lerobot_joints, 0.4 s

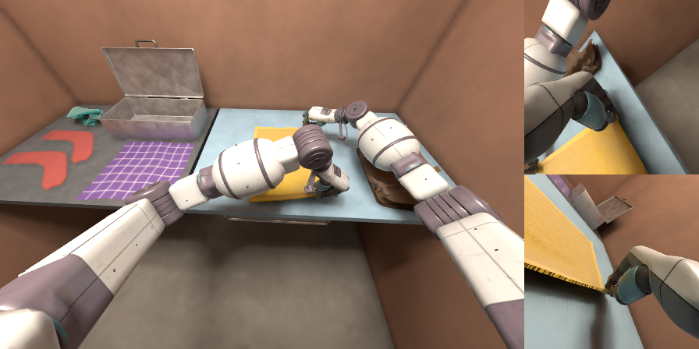R joints 80 31 -45 61 99 -41 -77, 999 -192 896, 53 20 -82, 32 85 42, 0, tips 17 58 150, 31 65 154, 5 64 153. L joints 79 15 -66 110 52 -80 -13, 579 -186 893, 22 13 -97, -3 99 13, 0, tips 18 -55 151, 29 -66 154, 6 -67 154. Torso joints 452. Base. Head 3 49. Camera 208 3 1406, 66 3 -75, 5 -100 0
{"right_j1.pos": 80.5, "right_j2.pos": 31.4, "right_j3.pos": -45.5, "right_j4.pos": 60.5, "right_j5.pos": 99.2, "right_j6.pos": -41.1, "right_j7.pos": -77.3, "right_grip.pos": 0, "right_thumb_x.pos": 17.4, "right_thumb_y.pos": 58.0, "right_thumb_z.pos": 149.7, "right_index_x.pos": 30.6, "right_index_y.pos": 64.8, "right_index_z.pos": 153.8, "right_middle_x.pos": 4.7, "right_middle_y.pos": 63.8, "right_middle_z.pos": 152.8, "left_j1.pos": 78.8, "left_j2.pos": 15.4, "left_j3.pos": -66.0, "left_j4.pos": 110.2, "left_j5.pos": 52.1, "left_j6.pos": -80.4, "left_j7.pos": -13.0, "left_grip.pos": 0, "left_thumb_x.pos": 18.1, "left_thumb_y.pos": -55.0, "left_thumb_z.pos": 150.7, "left_index_x.pos": 29.2, "left_index_y.pos": -66.5, "left_index_z.pos": 153.9, "left_middle_x.pos": 6.0, "left_middle_y.pos": -66.6, "left_middle_z.pos": 153.7, "t1.pos": 452.3, "forward.pos": 0.0, "left.pos": 0.0, "turn_left.pos": 0.0, "pan.pos": 2.8, "tilt.pos": 48.8}

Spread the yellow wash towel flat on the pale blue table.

{"right_j1.pos": 79.9, "right_j2.pos": 31.2, "right_j3.pos": -44.0, "right_j4.pos": 58.8, "right_j5.pos": 100.6, "right_j6.pos": -42.3, "right_j7.pos": -80.5, "right_grip.pos": 0, "right_thumb_x.pos": 25.5, "right_thumb_y.pos": 86.7, "right_thumb_z.pos": 134.7, "right_index_x.pos": 28.6, "right_index_y.pos": 41.2, "right_index_z.pos": 141.8, "right_middle_x.pos": 6.3, "right_middle_y.pos": 54.5, "right_middle_z.pos": 148.3, "left_j1.pos": 78.9, "left_j2.pos": 13.8, "left_j3.pos": -66.8, "left_j4.pos": 108.5, "left_j5.pos": 51.4, "left_j6.pos": -80.4, "left_j7.pos": -12.9, "left_grip.pos": 0, "left_thumb_x.pos": 25.8, "left_thumb_y.pos": -86.4, "left_thumb_z.pos": 134.5, "left_index_x.pos": 28.3, "left_index_y.pos": -43.2, "left_index_z.pos": 142.4, "left_middle_x.pos": 7.0, "left_middle_y.pos": -55.8, "left_middle_z.pos": 148.6, "t1.pos": 451.8, "forward.pos": 0.0, "left.pos": 0.0, "turn_left.pos": 0.0, "pan.pos": 2.8, "tilt.pos": 48.8}
